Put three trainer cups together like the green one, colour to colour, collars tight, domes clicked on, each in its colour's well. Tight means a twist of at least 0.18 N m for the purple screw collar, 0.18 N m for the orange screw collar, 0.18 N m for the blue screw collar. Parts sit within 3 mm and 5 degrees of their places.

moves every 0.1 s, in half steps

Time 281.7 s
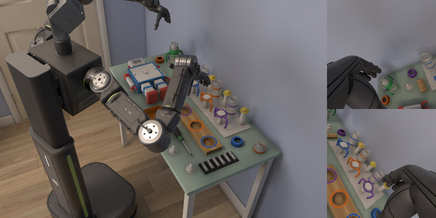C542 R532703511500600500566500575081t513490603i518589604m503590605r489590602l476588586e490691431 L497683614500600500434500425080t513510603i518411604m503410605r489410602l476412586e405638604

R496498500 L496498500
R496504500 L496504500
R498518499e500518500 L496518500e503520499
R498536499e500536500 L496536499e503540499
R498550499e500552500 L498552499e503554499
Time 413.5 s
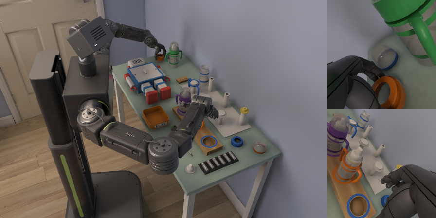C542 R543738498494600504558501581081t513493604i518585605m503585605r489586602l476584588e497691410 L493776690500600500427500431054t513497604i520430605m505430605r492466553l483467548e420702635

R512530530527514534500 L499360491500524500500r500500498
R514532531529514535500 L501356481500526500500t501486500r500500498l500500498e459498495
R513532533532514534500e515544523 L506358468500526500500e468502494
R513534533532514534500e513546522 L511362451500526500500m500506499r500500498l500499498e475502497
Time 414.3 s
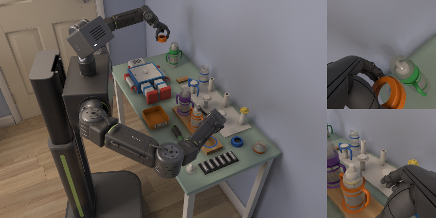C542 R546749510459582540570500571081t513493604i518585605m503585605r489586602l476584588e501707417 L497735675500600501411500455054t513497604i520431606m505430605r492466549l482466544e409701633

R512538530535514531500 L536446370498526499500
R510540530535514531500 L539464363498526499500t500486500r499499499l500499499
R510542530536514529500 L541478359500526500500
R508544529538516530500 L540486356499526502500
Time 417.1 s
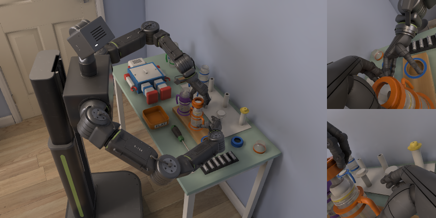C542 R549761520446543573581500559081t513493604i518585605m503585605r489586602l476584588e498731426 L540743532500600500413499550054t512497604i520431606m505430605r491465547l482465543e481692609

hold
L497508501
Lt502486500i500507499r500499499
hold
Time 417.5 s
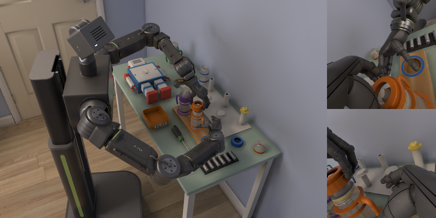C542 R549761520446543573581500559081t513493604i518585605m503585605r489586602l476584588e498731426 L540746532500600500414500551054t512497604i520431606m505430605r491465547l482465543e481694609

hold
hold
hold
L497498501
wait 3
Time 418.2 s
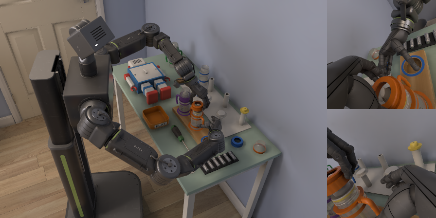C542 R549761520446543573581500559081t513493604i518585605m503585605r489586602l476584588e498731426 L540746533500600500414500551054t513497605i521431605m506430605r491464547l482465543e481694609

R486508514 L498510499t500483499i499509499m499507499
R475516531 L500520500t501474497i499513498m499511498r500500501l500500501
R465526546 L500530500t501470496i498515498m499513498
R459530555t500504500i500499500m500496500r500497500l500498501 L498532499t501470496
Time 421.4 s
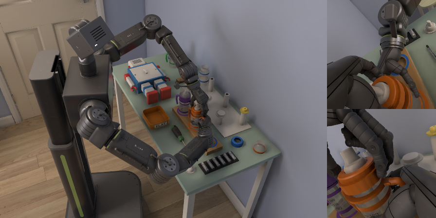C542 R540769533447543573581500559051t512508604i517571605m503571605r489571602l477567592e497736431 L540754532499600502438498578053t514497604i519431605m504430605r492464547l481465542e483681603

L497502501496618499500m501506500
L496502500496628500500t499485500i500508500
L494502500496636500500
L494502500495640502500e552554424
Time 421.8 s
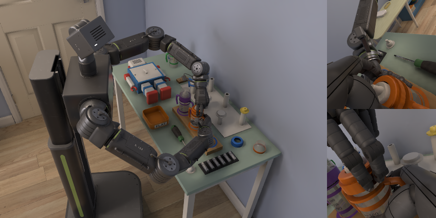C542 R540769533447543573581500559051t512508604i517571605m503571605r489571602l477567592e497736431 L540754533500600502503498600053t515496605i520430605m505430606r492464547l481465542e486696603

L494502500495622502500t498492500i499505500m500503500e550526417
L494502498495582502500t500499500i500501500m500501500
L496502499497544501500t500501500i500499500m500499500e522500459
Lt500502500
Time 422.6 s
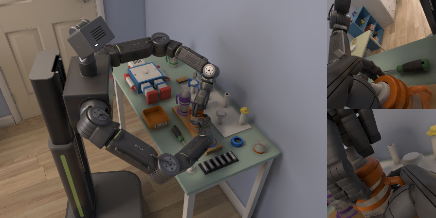C542 R540769533446543573581500559051t513508604i517571605m503571605r489570602l477567592e497736431 L539754532500600500548500588069t515504605i520422605m505423606r492464547l481465543e492698592

Lt498503500r500501504l501501503
Rt501528495i500484498r501495499 L497498501500484500500t499498500r500502505l501501505
L498498499500444500500t499498500r500501504l500500503e478486539
L500498500500404500500r500501504
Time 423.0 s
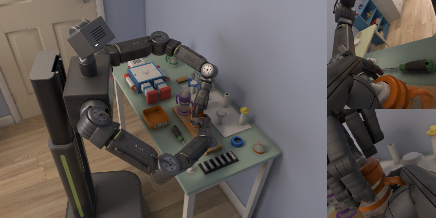C542 R540769533446542573581500559051t513508605i518571605m503571605r490570602l477567592e497736431 L540754532500600501533499595073t513504605i520418605m505418606r492466554l482466548e491698594

L499496502500378500500r500500502l500500501
L499496502498370499500r500500501l500500501e456436558
L498496499498374499500
L499494497497382497500
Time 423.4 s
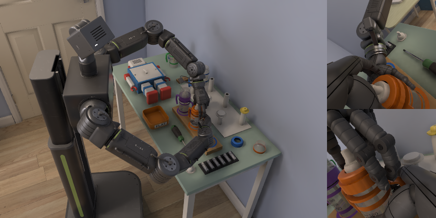C542 R540769533446543573581500559051t513508605i518571605m503571605r490570602l477567592e497736431 L540754533499600502463498593073t513504605i520418605m505418606r492466555l482466549e484688604

L497494497497394497500l501501501
L494494498496404499500e496406460
L494496500496412500500e500466483
Rt500528495 L496496500496406500500e507526503
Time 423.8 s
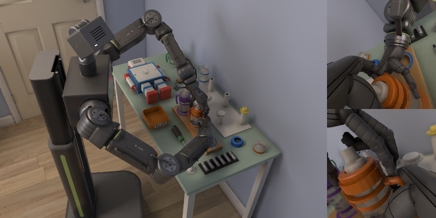C542 R540769533446542573581500559051t512508605i518571605m503571605r490570602l477567592e497736431 L539754533498600502420498560073t513504605i520418605m505418606r492466555l482467550e483672599

L501496503497388497500
L504494501498372495500t500495500i500506500m501504499
L504492500500364494500e541514439
L501494498500362496500t500495500i500506500m500505500e547498413
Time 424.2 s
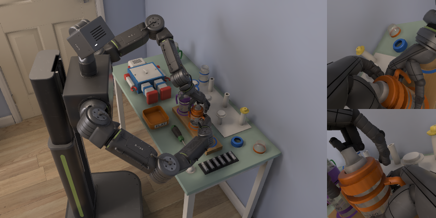C542 R540769533446543573581500559051t512508604i518571605m503571605r490570602l477567592e497736431 L540753533499600500400499495064t513499605i520423605m506421605r492466555l482467550e487677596

L498496499501360498500t500496500i500506500m500505500e544464378
L496496499501382498500t500495500i500506500m500505500e532450375
L498496499503422497500i500506500m500505500e517454403
L497496501t500501500i500501500m500505500
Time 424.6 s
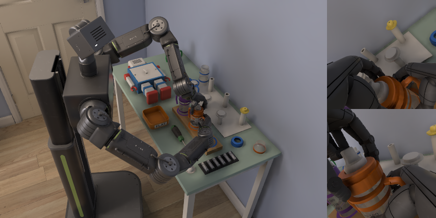C542 R540769533446542573581500559051t512508604i518571605m503571605r490570602l477567592e497736431 L540753533500600500420500440056t512496605i520428605m505427605r492466555l482467550e492671579

Lt500499500m500501500
R497498501500500500500 Lt500494500i500503500m500501500
L497498501t501488500i500505500m500503500r500500498l500500498
L498498499500522500500t501486500i499507500m500505500
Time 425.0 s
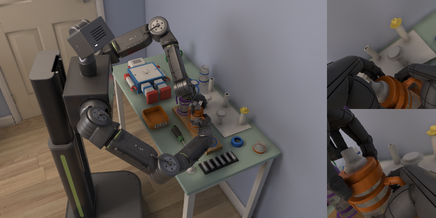C542 R540769533446542573581500559051t512508604i518571605m503571605r490570602l477567592e497736431 L540753533500600500422500437055t512495605i520428605m505427605r492466554l482467549e492670576

L498498499500566500500m500505499r500500497
L498498499499606502500i499508500m500506499l501500498e474518593
R497500501 L497500501500628500500t500487499r500500498
L497500501500636500500r500500498l501500498e460544618
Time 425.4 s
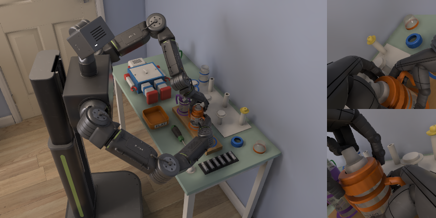C542 R540769533446542573581500559051t512508604i518571605m503571605r490570602l477567592e497736431 L540753533499600500401499488054t513495605i520429605m505428605r492466552l483467547e489671587

L496500500498638499500r500500498l500500498
L496500500498632499500e464528574
L497498501498620499500r500500498l500500498
L500498500497610497500e486532535
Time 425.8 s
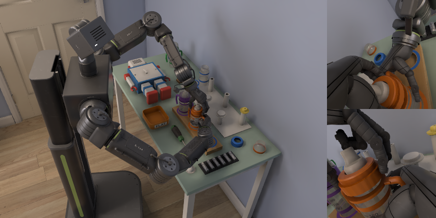C542 R540769533446542573581500559051t512508605i518571605m503571605r490570602l477567592e497736431 L539753533498600502418497557054t513495604i520428605m505428605r492467549l482467545e483675600

L503498499497606497500e497574535
L502498501496608499500
L499498502496614499500r500499499l500499499
L497498501496626500500
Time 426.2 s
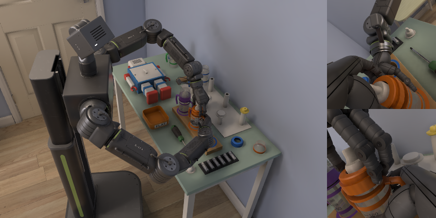C542 R540769533446542573581500559051t512508605i518571605m503571605r490570602l477567592e497736431 L540753533500600502465498594054t514495604i520428605m505428605r492466548l482467544e483688605

L496498499496634500500
L496498499495638502500e554556424
L494498498495624502500t499492500i500505500m500503500
L497498497497586503500t500499500i500501500m500501500e538510431
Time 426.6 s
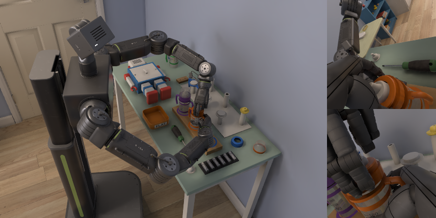C542 R540769533446542573581500559051t512508605i518571605m503571605r490570602l477567592e497736431 L540754533500600500535499594054t514495604i520428605m505428605r492466548l482466543e490698597

L497498497497548501500t500501500i500499500m500499500
Lt500501500i500498500m500498500
Lt500502500i500498500m500498500
Lt500502500i500497500m500497500
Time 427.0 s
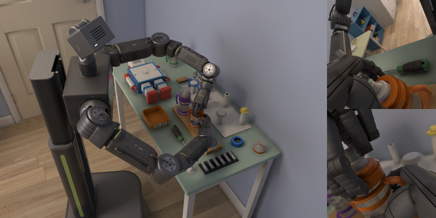C542 R540769533446542573581500559051t512508605i518571605m503571605r490570602l477567592e497736431 L539753533500600500548500588059t514498604i520426605m505426605r492466548l482466543e492698592

Lt499506500i500493500m500493500r500500502l500500501
Lt499506500i500493500m500493500r500501503l500501502
Ll500501505
L498498499500490500500r499500505
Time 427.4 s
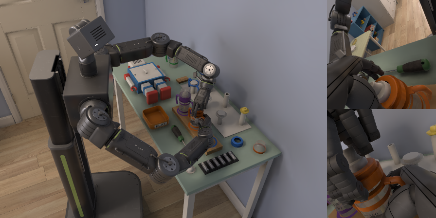C542 R540769533446542573581500559051t512508605i518571605m503571605r490570602l477567592e497736431 L540753533500600500548500588072t513504604i520419605m505419605r492467551l482467547e492698592

L498498499500452500500m500499500
L499498502503410499500i500499500e464482563
L499498502501382498500r500500502l500500501e454464574
L497498501498370499500l500500502
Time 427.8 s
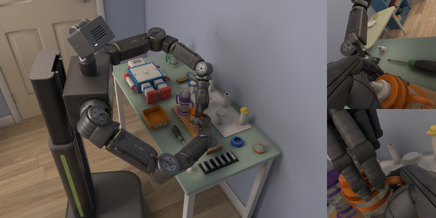C542 R540769533446542573581500559051t512508605i518571605m503571605r490570602l477567592e497736431 L540754533500600502502498600073t513504604i520418605m505418605r491466555l482467549e488696600

L496498499496372499500e463422539
L497496497496380499500
L497496497496390499500
L494496498496400499500e495416474
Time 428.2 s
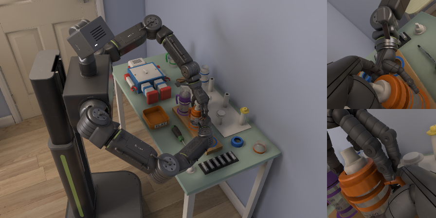C542 R540769533446542573580500559051t512508605i518571605m503571605r490570602l477567592e497736431 L540754533500600502439498579073t513504604i520418605m505418605r492466555l482467550e483681603

L494496500496404500500e501472486
L496496499496398499500
L502496501497382497500t499499500m500501500
L504494500498370495500t499494500i500505500m500505500
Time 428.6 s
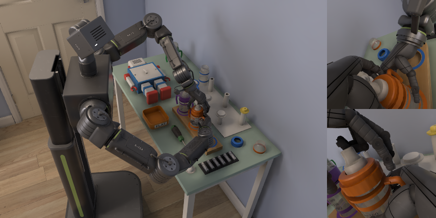C542 R540769533446542573581500559051t512508605i518571605m503571605r490570602l477567592e497736431 L539754533498600501405498531072t513503604i520418605m505419605r492466555l482467550e484678601

L504494500500362494500e544508431
L501496498501360496500t500495500i500504500m500505500e549480397
L499496497501360496500t500495500i500504500m500505500e545448365
L498496499503386497500t500495500i500505500m500505500e530444374
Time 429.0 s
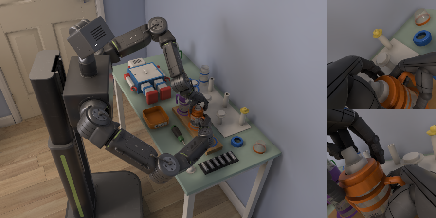C542 R540769533446542573580500559051t512508605i518571605m503571605r490570602l477567592e497736431 L540754533499600499410499456059t512496604i520424605m505425605r492466555l482467550e491675588

L497496501503426497500t500495500m500505500
Lt501500500i500505500m500505500
L499498504500488500500t501501500i500505500m500499500
Li500501500m500499500
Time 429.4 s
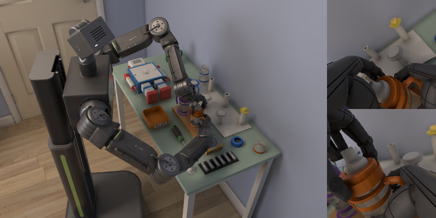C542 R540769533446542573580500559051t512508605i518571605m503571605r490571602l477567592e497736431 L540754533500600500422500437057t512497604i520429605m505427605r492466555l482467550e493671577

L498498499500498500500t500493500m500502500
L498498499500526500500t501488500i499502500m500505499r500500498l501500498
L498498499500570500500t501485500i499505500m500507499
L498500499500608500500i499506500r500500497e471510590
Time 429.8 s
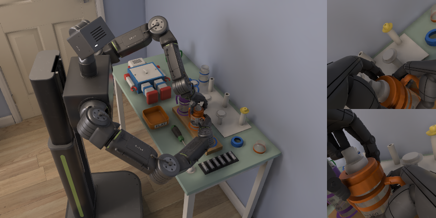C542 R540769533446542573581500559051t512508605i518571605m503571605r490571602l477567592e497736431 L540754533500600500411500455054t513495605i520428605m505428605r492466554l482467549e492671580

L497498501500628500500t500487499m500507499l501500498e464526608
L496500500500636500500r500500498e458536610
L496500500500638500500t499487499r500500498l500500498e459540598
L496500500498632499500r500500498l500500498
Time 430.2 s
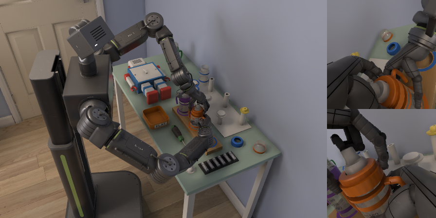C542 R540769533446542573581500559051t512508605i518571605m503571605r490570602l477567592e497736431 L539754533498600501404498528054t513494604i520428605m505428605r492467551l482467546e485675597

L498498499497620497500e477516542
L500498500497608497500i500507500r500500498l500499498e486536535
L503498499497606497500e494576536
Rt500528494m501492498r499495500 L503498499496608499500
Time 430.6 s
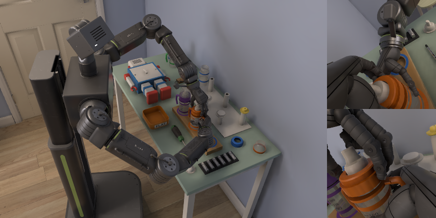C542 R540769533446542573581500559051t512508605i518571605m503571605r490570602l477567592e497736431 L540754533499600502438498579054t512494604i520428605m505428605r492467549l482466544e482680604

L500498500496616500500r500499498l500499499
L497498501496626500500
L496498499496634500500e541576450
L494498498495638502500
